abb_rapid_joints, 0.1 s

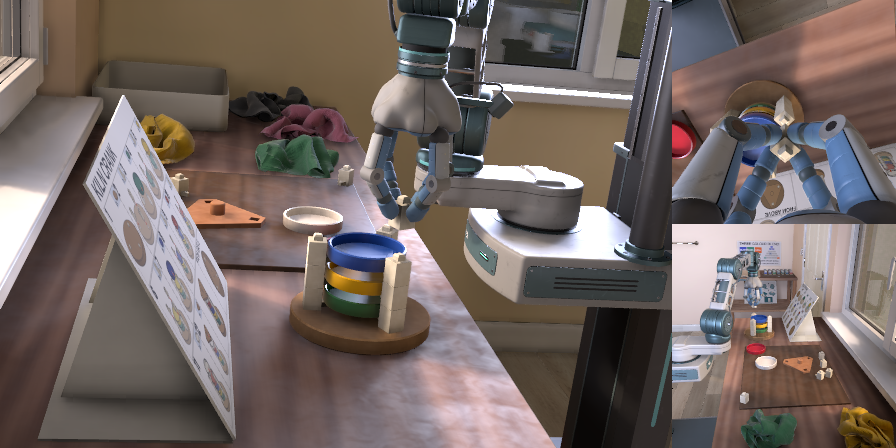R joints 3 -71 29 64 0 87 41, 392 406 189, 0 0 -100, 89 45 0, 18, tips 0 -16 157, 18 0 157, 0 21 157, -19 0 157. Torso joints 465. Camera 650 1476 509, -15 -94 -31, -99 13 9
MoveAbsJ [2.6,-70.9,28.7,64.3,0.4,86.9,41.2], vmax, fine, tool0;
g_MoveTo 18.2;
Set_thumb [0.0,-16.2,157.1];
Set_index [18.2,0.0,157.0];
Set_middle [0.0,21.0,157.1];
Set_ring [-19.2,0.0,156.8];
Set_torso [465.3];

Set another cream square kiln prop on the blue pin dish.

MoveAbsJ [3.0,-71.3,28.8,64.9,0.3,86.1,41.3], vmax, fine, tool0;
g_MoveTo 3.6;
Set_thumb [0.0,-6.6,152.3];
Set_index [3.4,0.0,149.2];
Set_middle [0.0,6.8,150.2];
Set_ring [-5.2,0.0,149.8];
